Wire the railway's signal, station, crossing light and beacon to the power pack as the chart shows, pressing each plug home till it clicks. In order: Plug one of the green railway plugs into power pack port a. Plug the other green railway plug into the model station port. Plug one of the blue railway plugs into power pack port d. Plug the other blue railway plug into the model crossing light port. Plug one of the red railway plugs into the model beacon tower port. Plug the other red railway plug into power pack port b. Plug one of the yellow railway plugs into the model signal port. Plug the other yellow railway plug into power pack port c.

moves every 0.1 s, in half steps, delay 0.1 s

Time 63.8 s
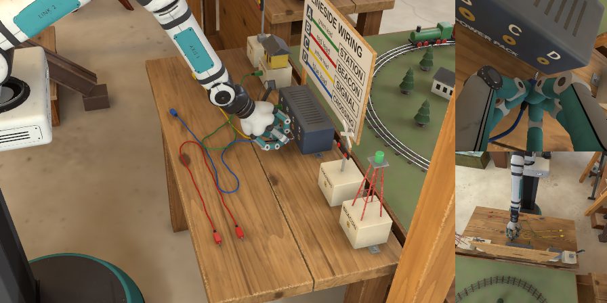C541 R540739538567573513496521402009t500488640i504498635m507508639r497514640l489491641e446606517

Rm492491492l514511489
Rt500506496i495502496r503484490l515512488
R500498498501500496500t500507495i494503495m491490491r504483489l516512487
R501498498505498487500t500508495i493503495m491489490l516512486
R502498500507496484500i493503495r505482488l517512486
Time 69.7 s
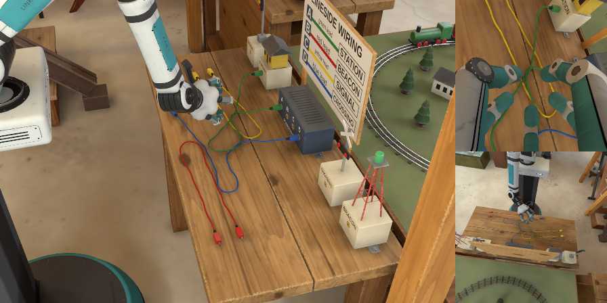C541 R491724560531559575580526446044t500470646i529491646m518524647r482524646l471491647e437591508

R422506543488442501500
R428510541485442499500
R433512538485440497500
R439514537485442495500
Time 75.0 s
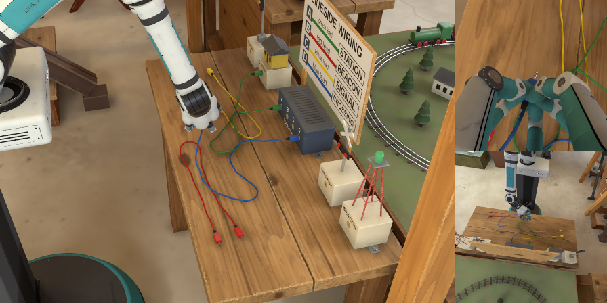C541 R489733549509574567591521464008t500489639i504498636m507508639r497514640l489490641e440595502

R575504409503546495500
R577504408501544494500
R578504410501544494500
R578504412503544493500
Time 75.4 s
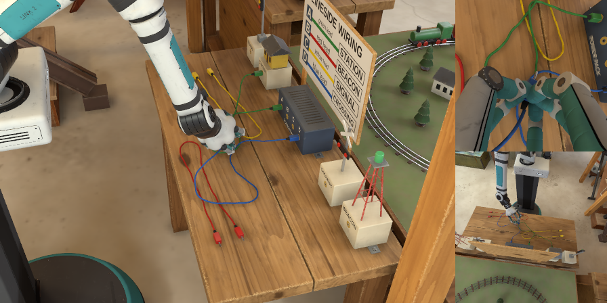C541 R507734529534572561574520436008t500489639i504498636m507508639r497514640l489490641e443598493

R579504414503544493500
R579506414503544493500
R579508416503546493500
R581508417503546493500
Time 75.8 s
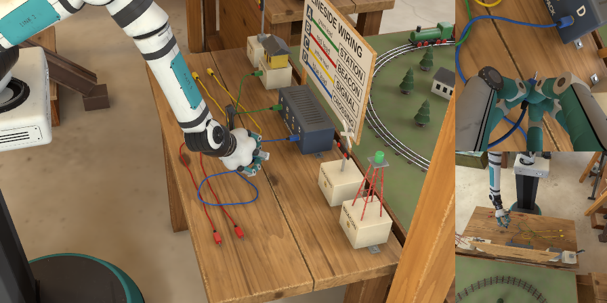C541 R523736512552569550553520418008t500489639i504498636m507508639r497514640l489490641e445602487

R583508423504548493500
R581510432504550493500
R571510453505544495500
R555508473507536496500
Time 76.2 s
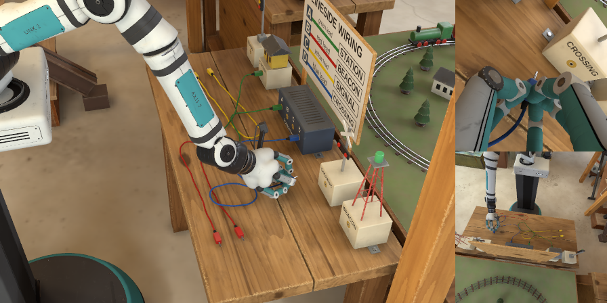C541 R542738494570565530522521405008t500489639i504498636m507508639r497514640l489490641e448609484

R537504491505526497500
R523500503501514498500
R512496506500506498500
hold
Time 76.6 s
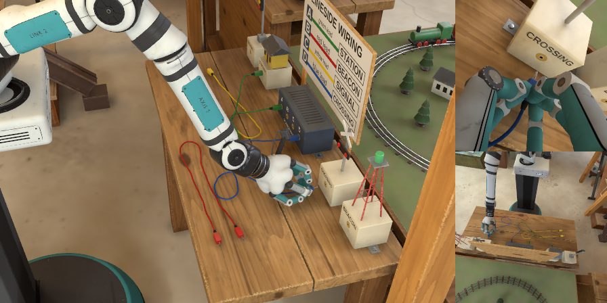C541 R551740490576563518503525403008t500489639i504498636m507508639r497514640l489490641e451613486

R499498502
hold
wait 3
R499498502
hold
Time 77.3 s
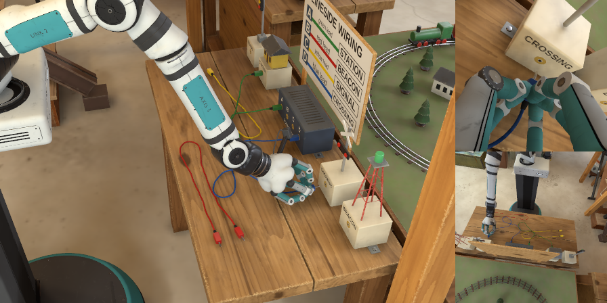C541 R552740490576562518502525403008t500489639i504498636m507508639r497514640l489490641e451614487

hold
hold
R505496503500502500500
R512494506500502502500
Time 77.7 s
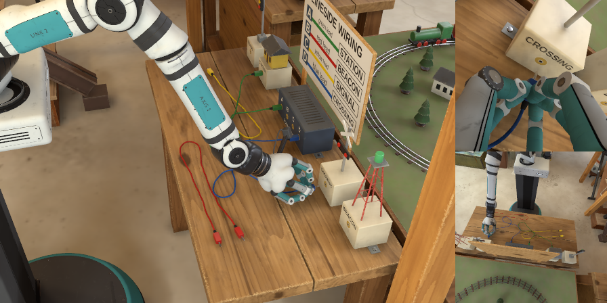C541 R552740490576562517502525403008t500489639i504498636m507508639r497514640l489490641e451614487

R514494507499502502500
R511496504
R509498504
R509498502
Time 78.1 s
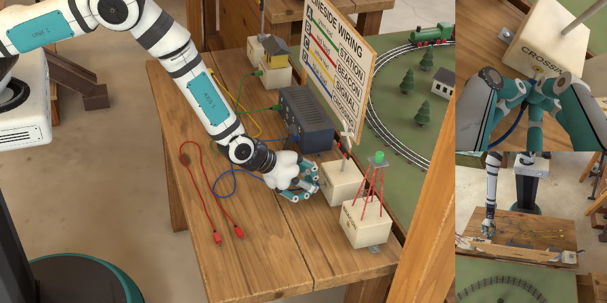C541 R555739492576564516500524403008t500489639i504498636m507508639r497514640l489490641e452614489

R506496501
R502496501501500498500
R500498502505500487500
R498500500506500474500
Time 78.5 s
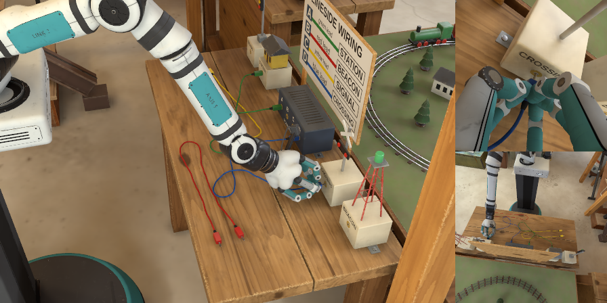C541 R556739492578560517501526403008t500489639i504498636m507508639r497514640l489490641e453616489

R496500499509500467500i485505487
R496498499509500467500
R498498499504500481500
R500496498500500492500
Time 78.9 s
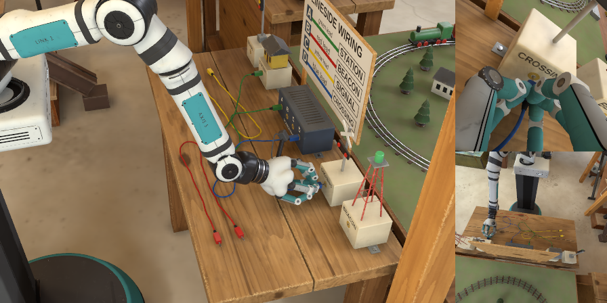C541 R556739492588543520507530405008t500489639i504498635m507508639r498514640l489491641e455622487

R500496498
Ri486505488l524516477
hold
Rr509476481
R502498500
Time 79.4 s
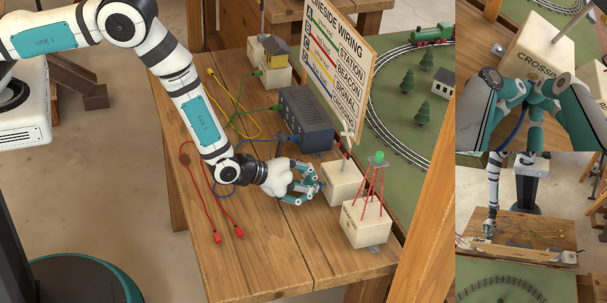C541 R556739492589542520507529405008t500489639i504498635m507508639r498514640l489491641e455622487

R506500501
R511498502t500516490i484506487m484480481r510475480l527516476
R513498503
R511498504m484480480
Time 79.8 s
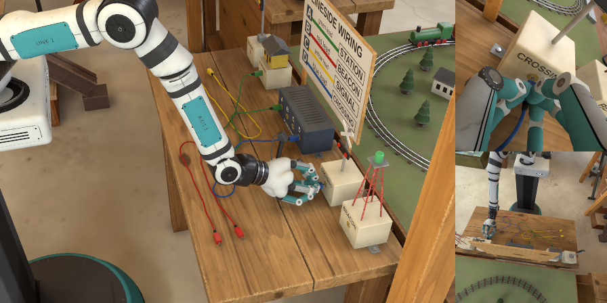C541 R557739492589542520507530405007t500489640i503498635m507508639r498514640l489491641e455623487

R513498503
R517498502
R517498504
R519498504t500515489r511474479l526516476
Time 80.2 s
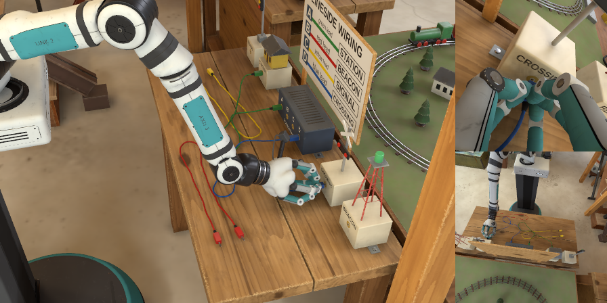C541 R558739492589542520507530405007t500489640i503499636m507508640r498514640l489491641e455623487

R519498504i484506486
hold
R515498503
hold
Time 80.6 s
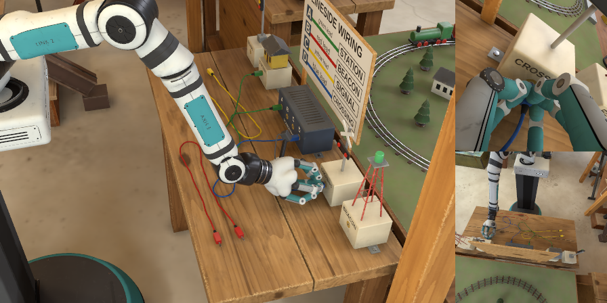C541 R560739493589542520507530405007t500489640i503499636m507508640r498514640l490491641e455624487

hold
R500498500
R496498499t500512492i487504490m487484485r509481485l521512483
R493498497t500504498i495502497m495494496r503493496l508504496
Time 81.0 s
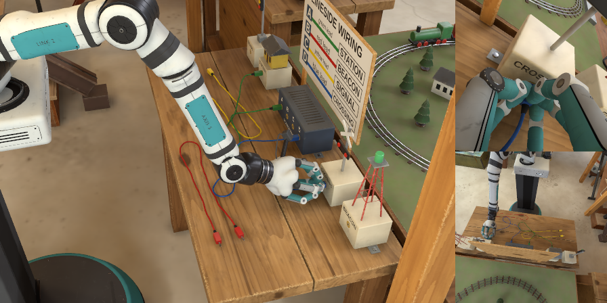C541 R560739493589542520507529405007t500489640i503499636m507508640r498514640l490491641e455623487

R491494498502500500500t500499500i501500500m499500500r499500500l500500501
R491492498m500501500l499500500
R491490498t500497501i506498503m501503501r497501501l497501500
R489488496t500491503i514496507m505508503r493505503l491501502
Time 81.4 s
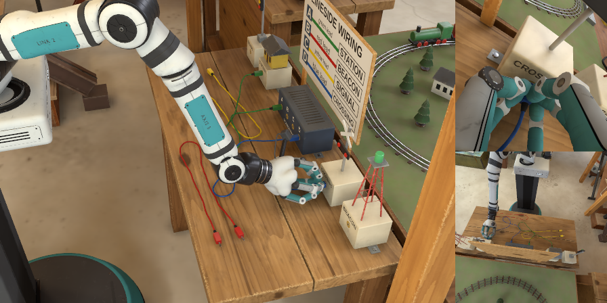C541 R559738493589541520507530405013t500486641i505498637m509510641r497516642l487490643e455622487

R489486496t500492504i514496508m504507504r494504504l493501503
R485484495t500491503i514496506m505508503r491505503l490501502
R481480496t500492502i512496503m505508502r492505502l491500501
R480478494498508500500t500493501i509497502m504507501r493504501l493500501
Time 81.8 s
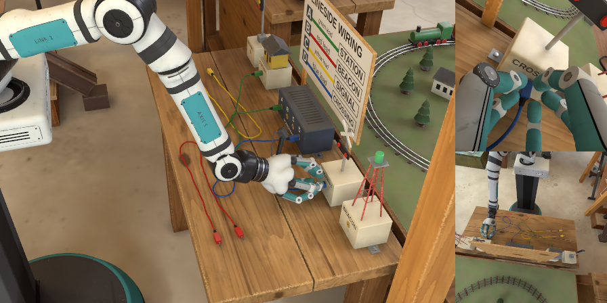C541 R556735492589541520507530405030t500477645i520494644m514518645r489520645l478491646e453618486

R478482493499518502500t500495501i506498502m503505501
R471482488499528504500i504499502
R461482482497536507500i502499501
R454482478496540509500r499501500l499500500
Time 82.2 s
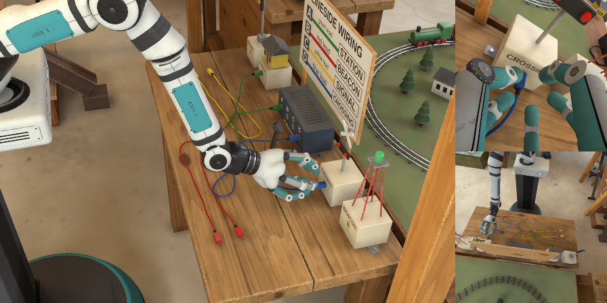C541 R550731489590544505491529405042t500471646i527491647m517523646r483524646l472491647e450610491

R450486472496542511500
R448490469496544511500
R448494469497544513500
R450496469499544515500
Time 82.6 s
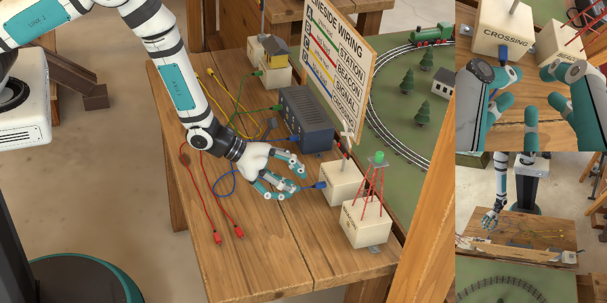C541 R541729483585550480464526410043t500470646i528491647m517524646r483524646l472491647e447605497

R449496467503546514500
R449498467505546513500
R449500467508546515500
R452502468511546514500
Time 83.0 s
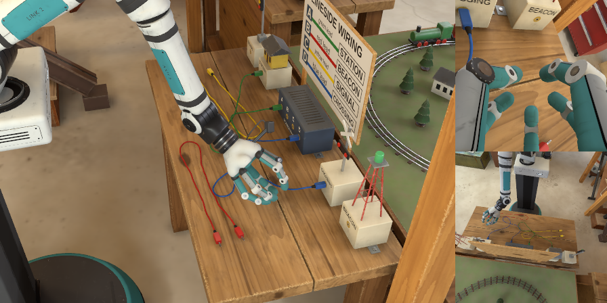C541 R529729475568558456435522428043t500470646i528490647m517524646r483525646l472491647e444600501

R455504465513548513500
R457506467517548512500
R462508470521546510500
R470510476520540508500
